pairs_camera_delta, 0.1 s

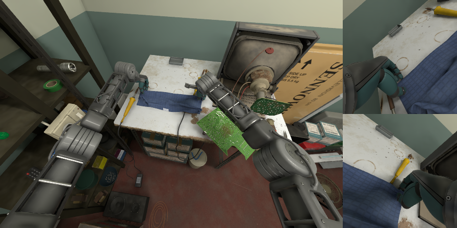R 167 -88 739, -2 63 78, 33 -73 60, 0, tips 17 49 117, 21 62 124, 4 61 122, -13 64 122. L -172 -151 781, -3 64 77, -31 73 -61, 25, tips 15 -27 124, 21 -67 125, 4 -68 125, -13 -67 121. Base. Head 8 55. Camera 1320, 0 -57 -82

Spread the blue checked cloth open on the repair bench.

R: position x=+1 y=-2 z=+2 rotation rx=-1.0 ry=-0.1 rz=+0.7 grip=+1 thumb thumb_x=+0 thumb_y=+5 thumb_z=-1 index index_x=-1 index_y=-12 index_z=-3 middle middle_x=+1 middle_y=-3 middle_z=-1 ring ring_x=+0 ring_y=-4 ring_z=+0 | L: position x=+1 y=-1 z=+1 rotation rx=-1.0 ry=-0.4 rz=+0.3 grip=-25 thumb thumb_x=+3 thumb_y=-29 thumb_z=-10 index index_x=-1 index_y=+17 index_z=-5 middle middle_x=+0 middle_y=+8 middle_z=-2 ring ring_x=+0 ring_y=+3 ring_z=+0 | base forward=+0 left=+0 turn_left=+0.0 | head pan=+0.1 tilt=+0.0
